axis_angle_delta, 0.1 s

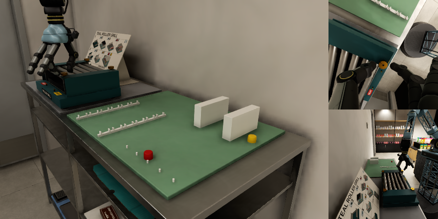R 595 23 171, 1 -1 -100, -100 -2 -1, 37, tips 0 -31 176, 30 125 157, 0 29 178, -30 124 157. Base. Camera -88 -853 384, 81 47 -36, 50 -86 0

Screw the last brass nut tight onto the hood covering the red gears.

position: 0.1 0.0 -0.4; rotation: 0.01 0.03 1.00 18.6; gripper: 3.7; thumb: 0.0 -0.1 0.0; index: 0.0 0.0 0.0; middle: 0.0 0.0 0.0; ring: 0.0 -0.1 0.0
